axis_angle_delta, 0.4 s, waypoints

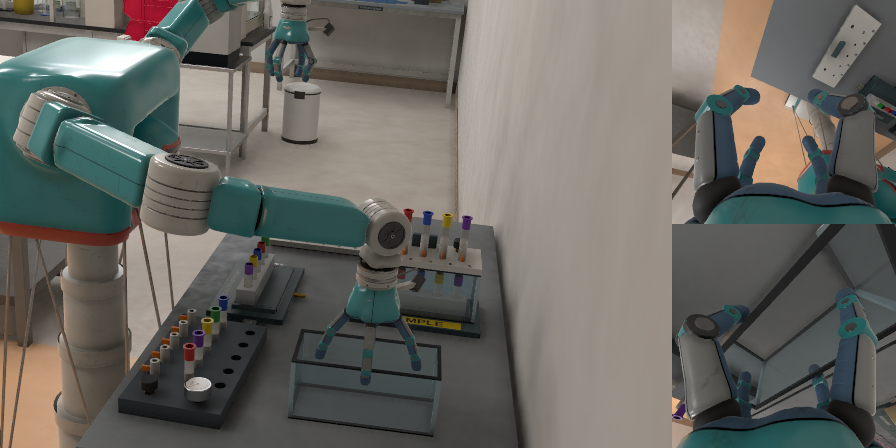R 560 -379 911, 0 -1 -100, -2 -100 1, 95, tips 0 -53 121, 73 0 123, 0 55 124, -73 0 123. L 317 440 1168, -1 0 -100, 92 -39 -1, 71, tips 0 42 123, 42 0 123, 0 -42 123, -42 0 123. Base. Camera 551 -1518 1555, -5 93 -36, 99 8 8

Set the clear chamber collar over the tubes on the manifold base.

right position: 0.0 0.0 0.3; rotation: 0.23 -0.97 -0.06 0.1; gripper: 7.9; thumb: 0.0 2.5 -0.4; index: 0.0 0.0 0.0; middle: 0.0 -1.6 0.0; ring: 0.1 0.0 0.0
left position: 0.0 0.0 0.0; gripper: 7.1; thumb: 0.0 0.1 0.0; index: 0.0 0.0 0.0; middle: 0.0 0.0 0.0; ring: -0.1 0.0 0.0
base: 0.0 0.0 0.0
